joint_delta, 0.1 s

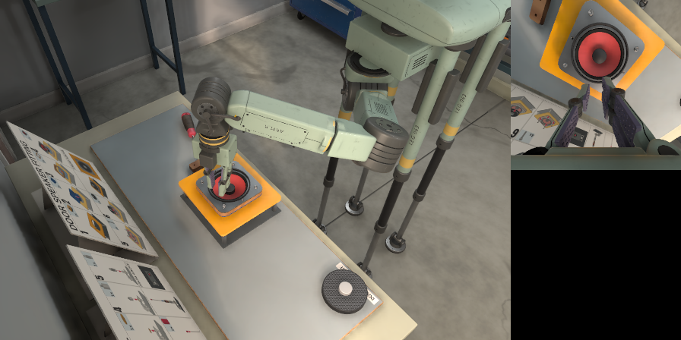R joints -50 109 74 90 71 104 102, 740 14 150, 2 1 -100, -54 84 0, 21. Torso joints 606. Base. Camera 1057 568 921, -40 -52 -75, -79 61 0

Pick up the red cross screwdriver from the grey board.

R537521510554495475355529 B500500500
